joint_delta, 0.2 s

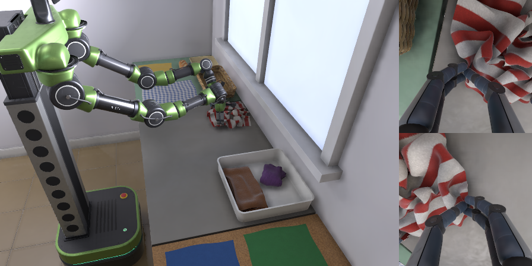R joints -16 51 47 30 -69 124, 764 27 41, 9 -2 -100, -39 -92 -2, 0, tips 0 -6 146, 12 7 148, -12 1 146. L joints 5 49 51 40 -87 101, 771 212 40, 9 0 -100, 26 -97 2, 0, tips 0 6 146, 12 -5 148, -12 -6 148. Torso joints 497. Base. Camera 346 -1266 975, 18 78 -60, 97 -23 -1

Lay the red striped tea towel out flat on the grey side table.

Rt500512494i500488495m500493497 L500498504500499501500t500486494i500511496m500511495 B500500500
